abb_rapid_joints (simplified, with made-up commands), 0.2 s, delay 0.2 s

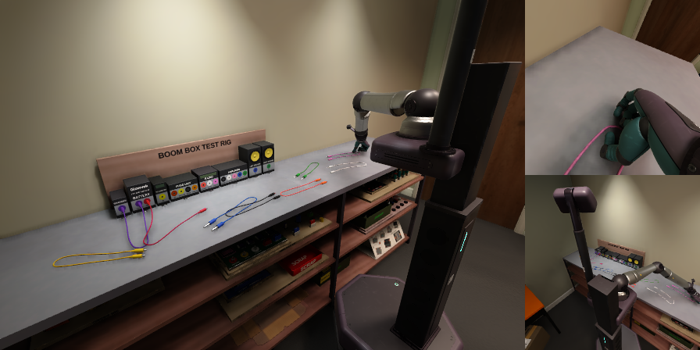R joints 24 93 -43 45 38 16 52, 617 -504 1, 34 0 -94, 0 -100 0, 17, tips 17 25 106, 17 70 107, 6 44 74, -10 40 66, -22 39 60. Torso joints 806. Base. Camera -312 961 515, 76 -53 -38, -59 -81 -3
MoveAbsJ [23.7,92.6,-42.6,45.2,37.9,15.7,52.3], v10, fine, tool0;
g_MoveTo 17.2;
Set_thumb [17.2,24.6,106.2];
Set_index [16.9,69.7,107.3];
Set_middle [6.5,43.9,74.3];
Set_ring [-9.9,40.1,66.2];
Set_little [-21.6,38.9,59.9];
Set_torso [806.3];
Set_base [0.0,0.0,0.0];

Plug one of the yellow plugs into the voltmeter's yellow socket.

MoveAbsJ [22.8,86.4,-40.9,50.4,37.2,16.4,49.2], v150, fine, tool0;
g_MoveTo 17.4;
Set_thumb [17.1,24.5,106.2];
Set_index [16.3,70.1,107.9];
Set_middle [6.5,43.9,74.4];
Set_ring [-10.0,40.1,66.2];
Set_little [-21.4,38.9,60.0];
Set_base [0.0,0.1,0.0];
